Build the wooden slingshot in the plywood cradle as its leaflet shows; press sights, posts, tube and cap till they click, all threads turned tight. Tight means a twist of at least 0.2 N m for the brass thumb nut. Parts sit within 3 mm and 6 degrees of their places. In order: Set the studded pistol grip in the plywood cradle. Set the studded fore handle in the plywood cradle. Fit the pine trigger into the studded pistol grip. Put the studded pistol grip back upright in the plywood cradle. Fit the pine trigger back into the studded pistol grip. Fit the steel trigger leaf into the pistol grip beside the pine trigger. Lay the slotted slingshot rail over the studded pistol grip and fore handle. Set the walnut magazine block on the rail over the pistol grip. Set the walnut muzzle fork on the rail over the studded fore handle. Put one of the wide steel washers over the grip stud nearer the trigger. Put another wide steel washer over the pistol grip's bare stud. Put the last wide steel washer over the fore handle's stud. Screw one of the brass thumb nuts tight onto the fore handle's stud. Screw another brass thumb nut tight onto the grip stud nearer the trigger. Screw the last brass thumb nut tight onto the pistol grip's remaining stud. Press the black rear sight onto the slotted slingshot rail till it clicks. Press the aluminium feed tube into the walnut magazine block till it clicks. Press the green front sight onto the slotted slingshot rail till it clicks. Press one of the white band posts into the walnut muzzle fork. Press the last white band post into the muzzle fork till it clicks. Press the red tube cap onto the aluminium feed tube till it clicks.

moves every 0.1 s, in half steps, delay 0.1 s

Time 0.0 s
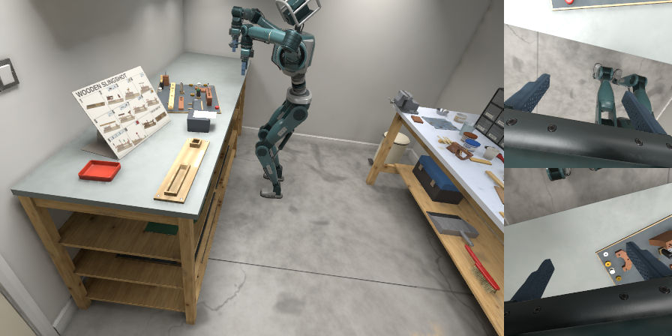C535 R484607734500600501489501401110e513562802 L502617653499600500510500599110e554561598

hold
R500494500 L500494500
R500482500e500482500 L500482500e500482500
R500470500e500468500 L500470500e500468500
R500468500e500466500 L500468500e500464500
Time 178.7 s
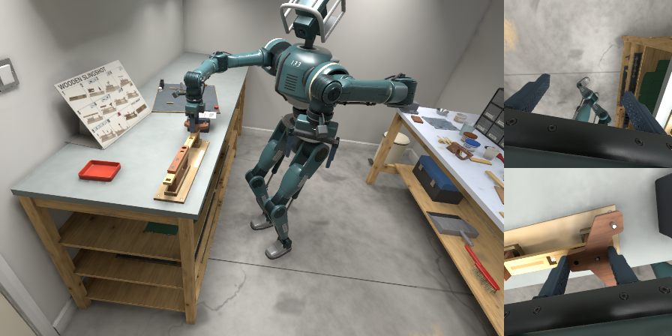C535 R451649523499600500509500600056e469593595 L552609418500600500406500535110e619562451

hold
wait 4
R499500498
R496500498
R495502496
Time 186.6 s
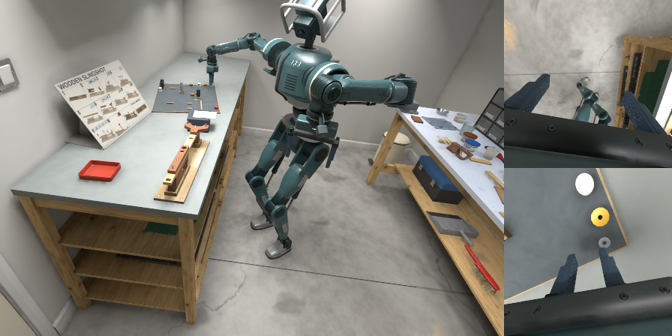C535 R448665724500600500509500600034e512585695 L552609418500600500406500535110e619562451

R500502519
hold
R500500500
hold
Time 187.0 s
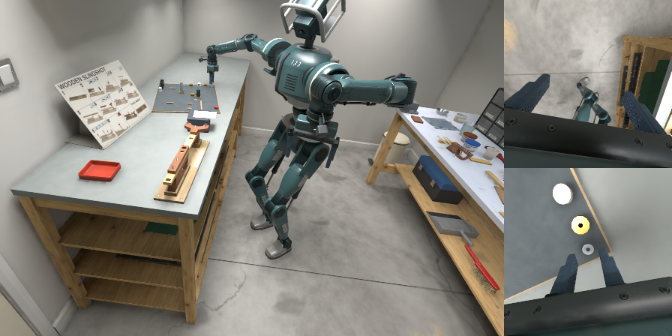C535 R448665727500600500509500600034e511585695 L552609418500600500406500535110e619562451

R500504500
R502516499
R502526499
R500528500
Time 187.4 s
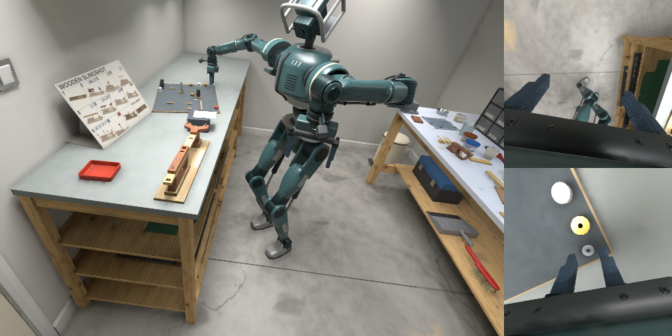C535 R448668727500600500509500600034e510586694 L552609418500600500406500535110e619562451

R501522502
R500512500
R500504500
hold
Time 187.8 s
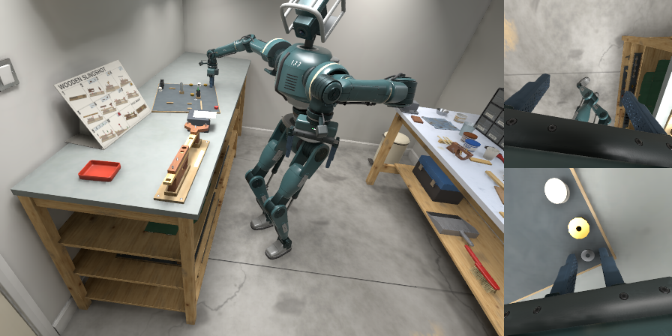C535 R448671727500600500509500600034e509587694 L552609418500600500406500535110e619562451

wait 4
R499502498
R499504498
R499506498
R500504500
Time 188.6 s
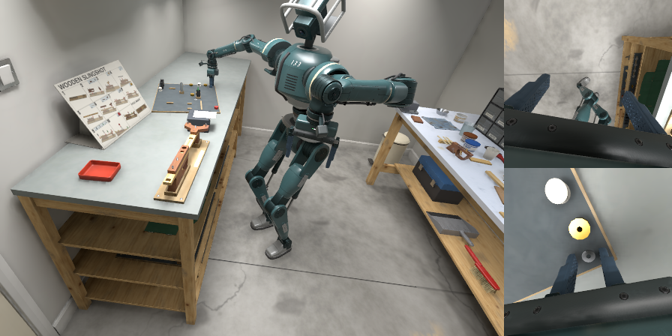C535 R448672727500600500509500600034e508587694 L552609418500600500406500535110e619562451

R501504502
R500500500
hold
hold
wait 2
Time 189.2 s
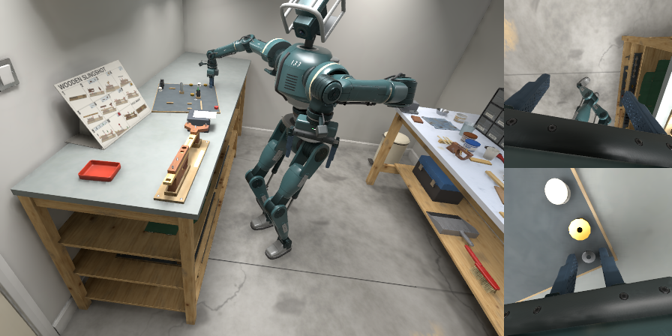C535 R448672727500600500509500600034e508587694 L552609418500600500406500535110e619562451

hold
R501500502500500500466
hold
hold
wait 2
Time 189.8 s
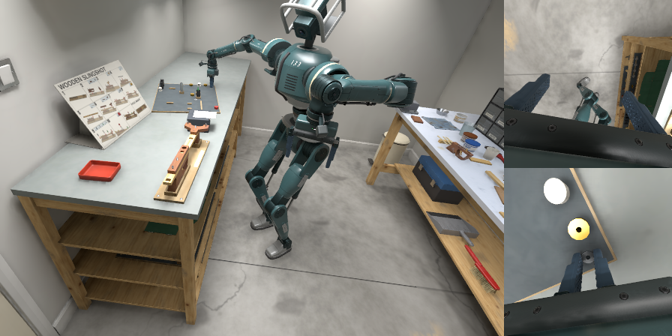C535 R448672727500600500509500600018e508587694 L552609418500600500406500535110e619562451

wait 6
R502500499
hold
hold
hold
R500484500
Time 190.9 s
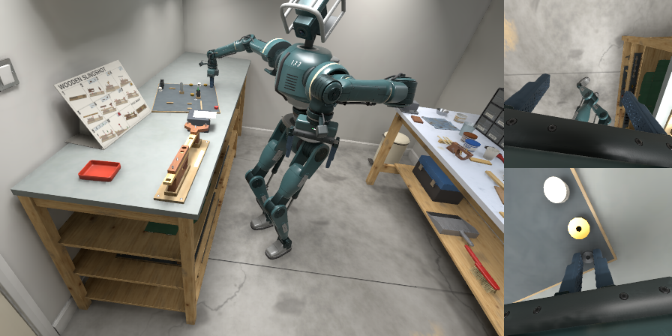C535 R448672727500600500509500600017e508587694 L552609418500600500406500535110e619562451

R501470497
R499462479
R499464456498498501500
R499472428
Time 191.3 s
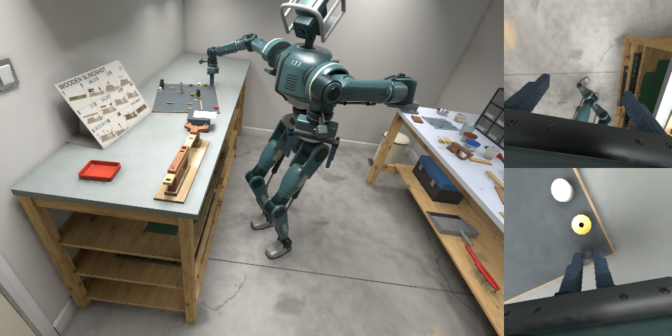C535 R448666724500600500509500600017e514584696 L552609418500600500406500535110e619562451

R500480407500496500500
R499482393
R500482391499496498500
R501482390
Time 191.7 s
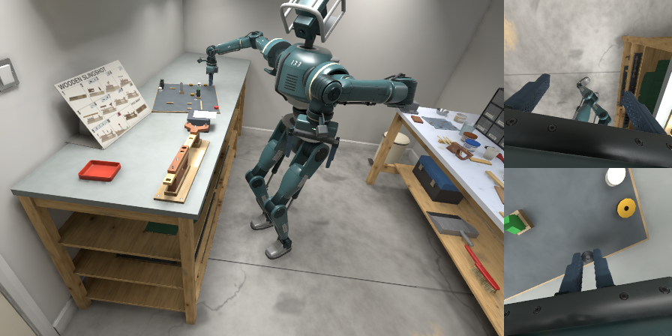C535 R448661704500600501507500600017e519581698 L552609418500600500406500535110e619562451

R501484390500496500500
R500484391500496500500e496510500
R500484391499496498500e486514497
R498482392497496499500
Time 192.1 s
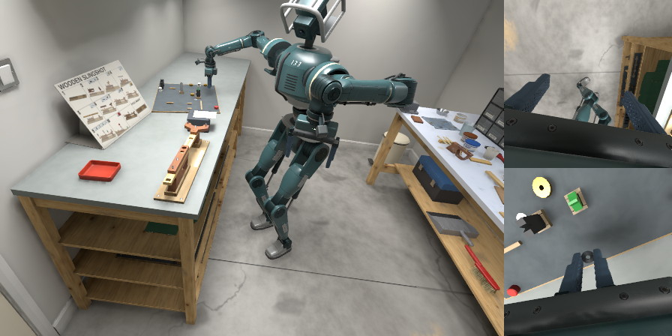C535 R448658681500600501504499600017e518582697 L552609418500600500406500535110e619562451

R501484392
R500484391500496500500
R500484391
R500484391499496498500
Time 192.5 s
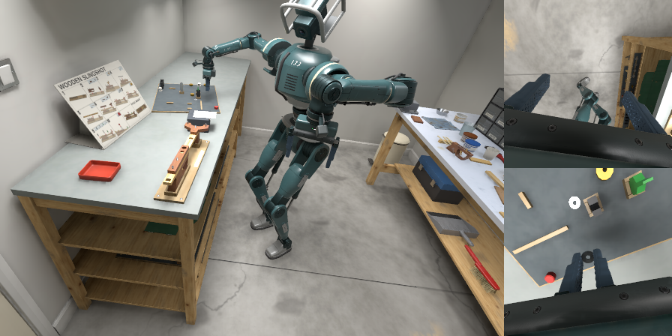C535 R448654658499600500501500600017e511584695 L552609418500600500406500535110e619562451

R500484391499496498500
R498482392500496500500
R499482393500496500500
R501482392
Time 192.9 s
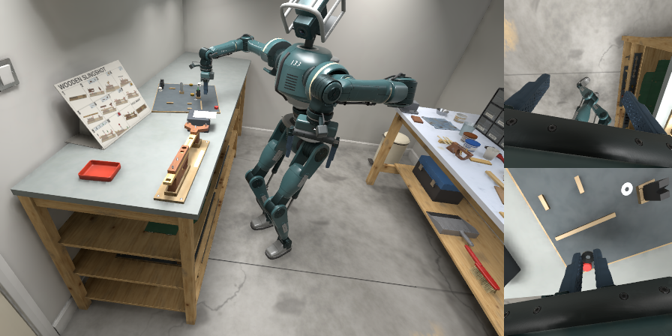C535 R448651635500600500499499600017e498588688 L552609418500600500406500535110e619562451

R500484391500496500500
R500484391500496500500
R498484392499496498500e432508433
R498486392497496499500e438508428
